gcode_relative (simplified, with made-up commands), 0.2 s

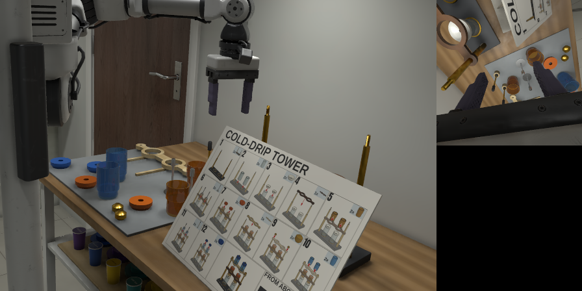R 674 -90 295, 1 0 -100, -91 42 -1, 75. Base. Camera -218 -710 548, 77 56 -30, 60 -79 8

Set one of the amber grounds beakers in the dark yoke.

G91 G1 X-15.9 Y40.6 Z-16.2 A-0.3 B0.1 C-4.0 S74.8
